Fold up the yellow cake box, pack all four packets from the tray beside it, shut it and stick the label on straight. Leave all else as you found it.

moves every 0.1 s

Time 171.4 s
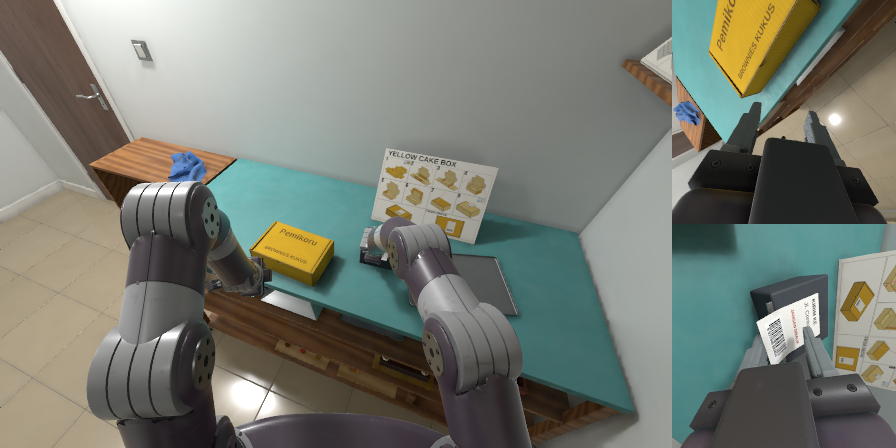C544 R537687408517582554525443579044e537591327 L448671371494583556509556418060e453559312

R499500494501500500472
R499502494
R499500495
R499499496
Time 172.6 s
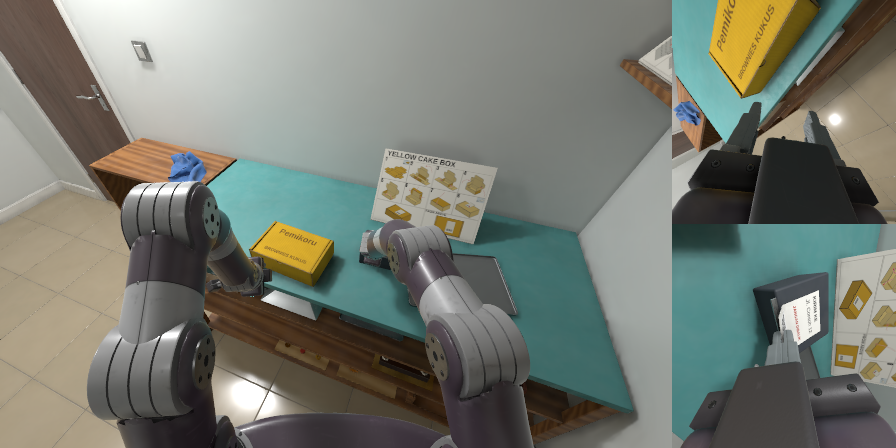C544 R537686407517581556524441577002e536590326 L448671372494583556509556418060e452559313

R497502498497500500500
R496499499496500500500
R496495500
R498491500
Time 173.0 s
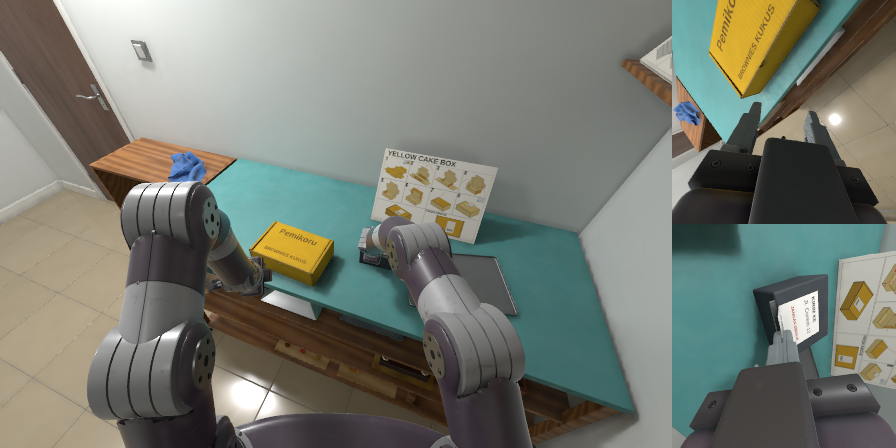C544 R536685407517582554524443579000e536589326 L448671371494583555509556418060e453559312

R501486503500499500500
R503485504501500500500
R503485506502500500500
R503485506502500499500
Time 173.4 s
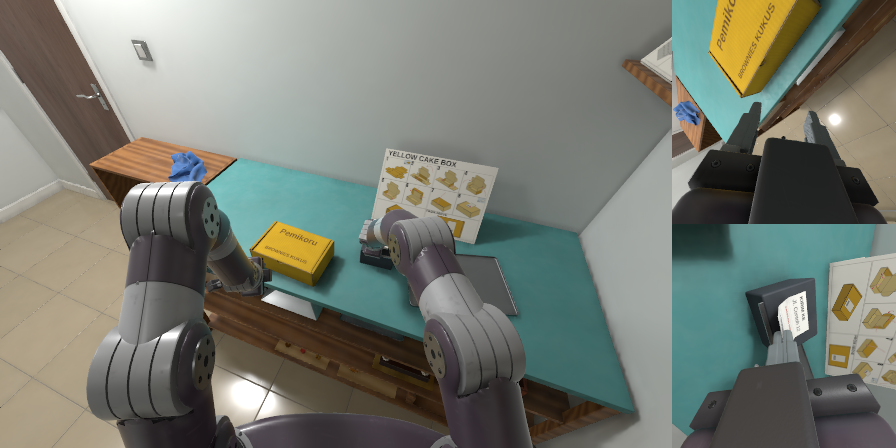C544 R537679410517582555524442578000e537586326 L448671371494583556509556418060e453559312

R503482506502500499500
R503479507
R503475507502500499500
R503473507504500499500
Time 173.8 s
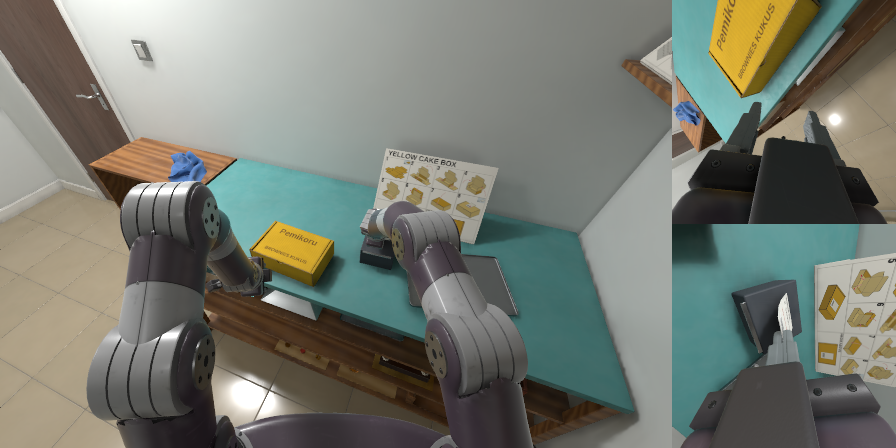C544 R538671413518580557523440577000e538582325 L448671371494583556509556418060e453559312

R503470508505500499500
R503472507504500499500
R502482504
hold
